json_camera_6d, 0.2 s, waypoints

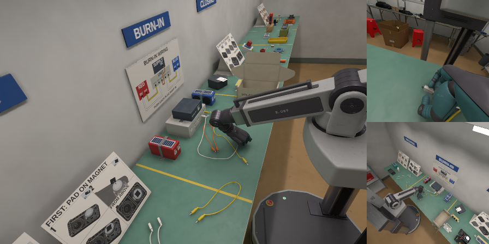R 322 100 1117, 28 48 83, 84 30 -45, 7, tips 18 29 104, 18 64 104, 6 36 87, -8 32 79, -18 32 70. Base. Camera 785, -15 -80 -58
{"arm": {"position": [0.322, 0.100, 1.117], "rotation": [0.466, -0.825, 0.319, 0.840, 0.299, -0.453], "gripper": 0.007, "thumb": [0.018, 0.029, 0.104], "index": [0.018, 0.064, 0.104], "middle": [0.006, 0.036, 0.087], "ring": [-0.008, 0.032, 0.079], "little": [-0.018, 0.032, 0.070]}, "base": [0.000, 0.000, 0.000]}

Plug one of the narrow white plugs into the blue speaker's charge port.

{"arm": {"position": [0.327, 0.103, 1.117], "rotation": [0.466, -0.825, 0.319, 0.840, 0.300, -0.452], "gripper": 0.009, "thumb": [0.018, 0.029, 0.104], "index": [0.017, 0.069, 0.106], "middle": [0.006, 0.036, 0.087], "ring": [-0.008, 0.031, 0.078], "little": [-0.018, 0.032, 0.071]}, "base": [0.000, 0.000, 0.000]}
